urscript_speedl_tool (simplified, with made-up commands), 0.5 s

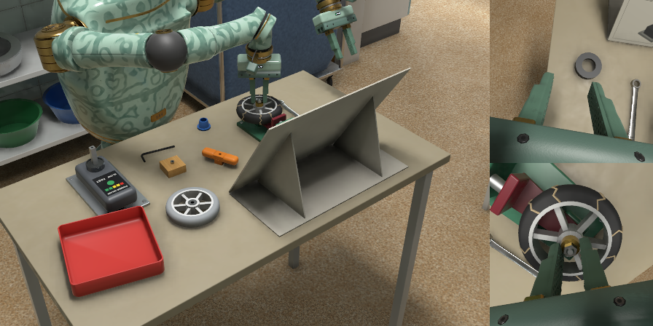R 27 889 1495, 0 100 0, -100 0 -1, 20. L 272 823 1624, 33 79 -52, -85 1 -53, 40. Camera 1799, -1 60 80, 100 1 0

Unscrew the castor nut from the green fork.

right: speedl(in_tool([0.000, 0.000, 0.000, 0.00, 0.00, 2.10]), a=5)
right: rq_move(209)
left: speedl(in_tool([0.000, 0.000, 0.000, 0.00, 0.00, 0.00]), a=5)
left: rq_move(163)
